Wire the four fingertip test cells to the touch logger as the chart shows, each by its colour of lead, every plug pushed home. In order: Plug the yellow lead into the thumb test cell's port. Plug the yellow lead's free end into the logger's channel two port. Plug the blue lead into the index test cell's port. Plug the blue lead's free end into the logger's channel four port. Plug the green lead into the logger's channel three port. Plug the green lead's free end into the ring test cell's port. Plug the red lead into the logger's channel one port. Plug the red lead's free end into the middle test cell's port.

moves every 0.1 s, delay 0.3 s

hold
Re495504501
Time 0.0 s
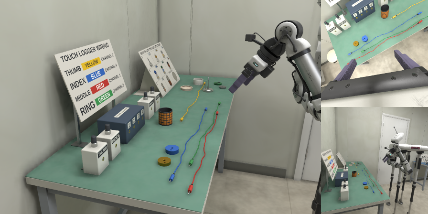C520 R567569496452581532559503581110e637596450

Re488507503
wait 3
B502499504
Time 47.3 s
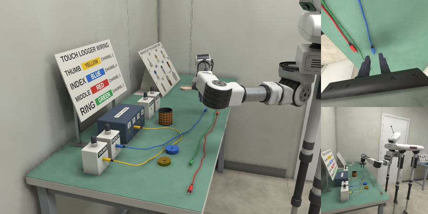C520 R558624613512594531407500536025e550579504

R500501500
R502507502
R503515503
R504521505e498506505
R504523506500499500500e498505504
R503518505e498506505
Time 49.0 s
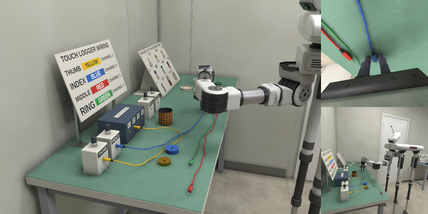C520 R560636616512594531406500535025e549584507

hold
hold
hold
hold
R500494500
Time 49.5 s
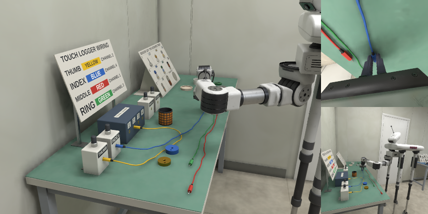C520 R560636616512594531406500535012e549584507

R500487500500498500500
R499481500500494500500
R497478499500490500500
R495476496500487500500e504481495
R493475494500486500500e505480492
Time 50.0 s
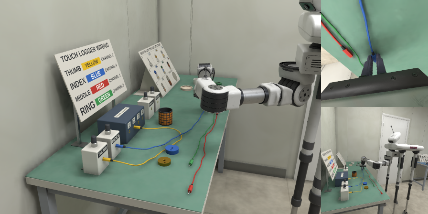C520 R560630616510594532404500529012e549581506

R490476492500486500500e506482490
R489478490500486500500
R489483490500488500500
R491488492500491500500
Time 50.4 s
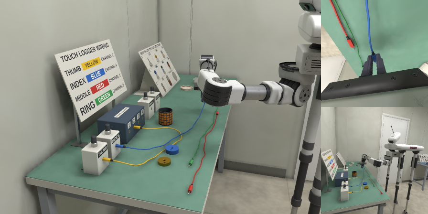C520 R557620613504594533401500511012e551573503

R495493495
hold
hold
hold
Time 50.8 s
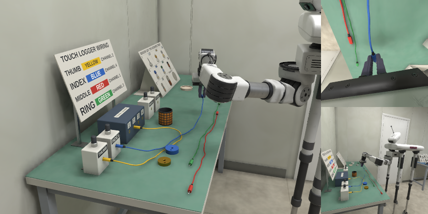C520 R553615610499594534400500498012e553570500

R493496495500495500500
R486491488500490500500
R479487481500486500500
R474486476500484500500e513489481
R471488473500482500500e514489481
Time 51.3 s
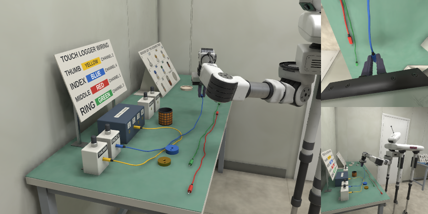C520 R551613608498594533400500493012e554569498

R470492472500481500500e514492482
R470497472500481500500e513496483
R469500471499482500500e511497486
R469501471499482500500e511496486
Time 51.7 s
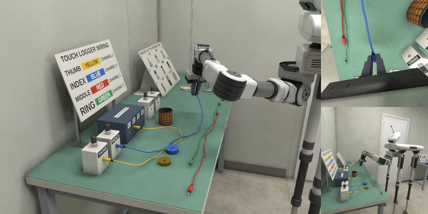C520 R538608597488594532406500465012e560565489

R470501471500481501500e511497487
R470501471500481501500e510497489
R470501471500482500500e509496491
R470501471500482500500e507496494
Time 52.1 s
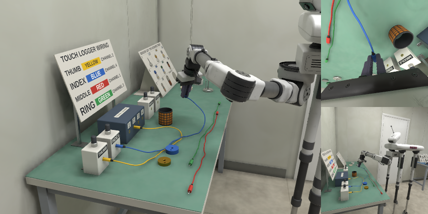C520 R526608586481594527418500443012e565564483

R470501471500481500500e506496495
R470501470499481500500e505496496
R470502471499482501500e503497498
R470509476500482501500e499500501
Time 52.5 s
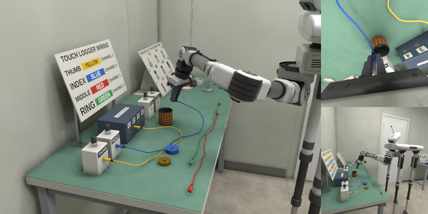C520 R511608572474594520440501420012e568563480

R471517481500483501500e496503503
R475528490500488500500
R480534497500493500500
R486530501
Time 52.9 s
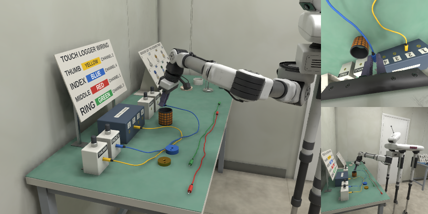C520 R498612561469594512463500407012e568563480

R491521503
R495511502
hold
hold
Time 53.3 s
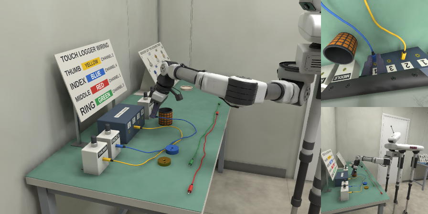C520 R491625561468594510469500405012e564569482

hold
hold
R499500502e499497502
R497500504e497496505
R495500505
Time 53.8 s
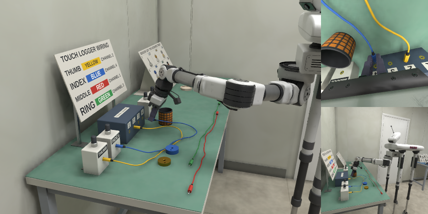C520 R490626561468594510469500405012e564570482

R495501505
R495501504
R494500502
R493500502
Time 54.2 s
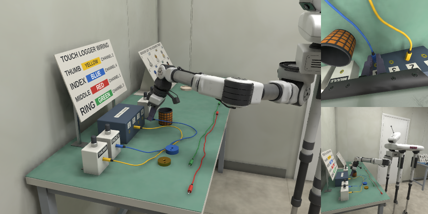C520 R489626563468594510469500405012e562569485

R493500502
R492500502
R491499502
R490499503
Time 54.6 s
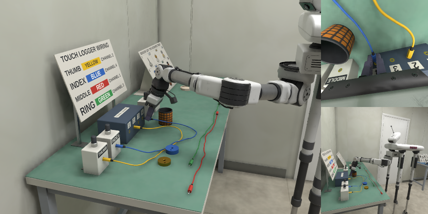C520 R486626564469594510469500405012e561570487

R490500503
R492500502
hold
hold
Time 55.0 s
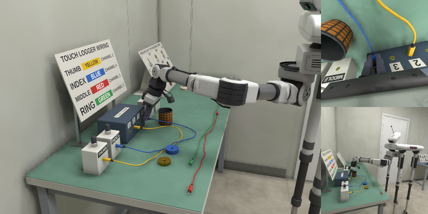C520 R484626565470595510469500405012e559571489

R498500500
R502500499
hold
R502499499
R502499499
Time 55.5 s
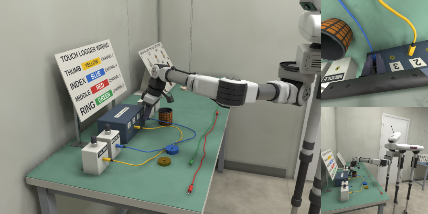C520 R484626565468594510469500405012e560571488

hold
R502499499500499500514
hold
R502499499499500499500
hold
R500500500500500500500
